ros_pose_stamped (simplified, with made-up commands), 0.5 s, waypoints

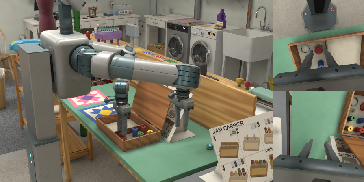R 537 -311 132, 0 0 -100, 0 100 0, 52. L 311 -70 61, 0 0 -100, 1 100 0, 48. Base. Camera -477 -1597 913, 47 81 -34, 87 -50 0
right_pose: {position: {x: 0.5370, y: -0.3114, z: 0.1318}, orientation: {x: 0.002, y: -1.000, z: -0.002, w: 0.001}}
right_gripper: {position: 0.0524}
left_pose: {position: {x: 0.3115, y: -0.0703, z: 0.0610}, orientation: {x: -0.005, y: -1.000, z: 0.000, w: 0.001}}
left_gripper: {position: 0.0478}
base: {forward: 0.0000, left: 0.0000, turn_left: 0.000}

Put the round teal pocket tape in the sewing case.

right_pose: {position: {x: 0.6516, y: -0.3761, z: 0.0870}, orientation: {x: 0.002, y: -1.000, z: -0.002, w: 0.000}}
left_pose: {position: {x: 0.3394, y: -0.0042, z: 0.1132}, orientation: {x: -0.162, y: -0.987, z: -0.002, w: 0.004}}
base: {forward: -0.0001, left: 0.0000, turn_left: 0.000}
